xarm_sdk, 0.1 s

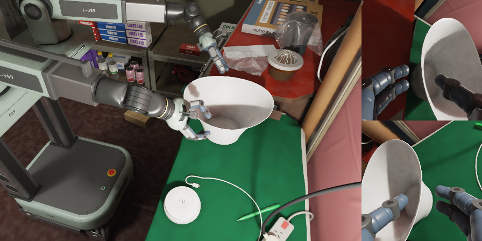R 712 -53 191, 64 44 -63, 1 -82 -57, 36, tips 0 -27 145, 12 26 146, -12 26 146. L 713 250 191, 64 -44 -63, 0 -82 57, 34, tips 0 26 145, 12 -25 146, -12 -25 146. Camera 793 -595 769, -20 67 -72, 96 28 0
right.set_servo_cartesian([712.1, -53.4, 191.3, -137.7, -32.1, -25.4])
right.set_gripper_position(245)
right.move_thumb(0.0, -27.4, 145.1)
right.move_index(11.5, 26.0, 146.1)
right.move_middle(-11.5, 26.0, 146.1)
left.set_servo_cartesian([712.9, 250.4, 191.4, 137.7, -31.9, 25.6])
left.set_gripper_position(232)
left.move_thumb(0.0, 26.2, 145.5)
left.move_index(11.5, -25.3, 146.5)
left.move_middle(-11.5, -25.3, 146.5)

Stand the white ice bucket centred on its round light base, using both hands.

right.set_servo_cartesian([737.6, -36.4, 166.5, -137.7, -32.2, -25.5])
right.set_gripper_position(196)
right.move_thumb(0.0, -23.4, 145.1)
right.move_index(11.5, 22.8, 146.1)
right.move_middle(-11.5, 22.8, 146.1)
left.set_servo_cartesian([738.1, 232.9, 166.5, 137.8, -32.0, 25.7])
left.set_gripper_position(171)
left.move_thumb(0.0, 21.2, 145.5)
left.move_index(11.5, -20.3, 146.5)
left.move_middle(-11.5, -20.3, 146.5)
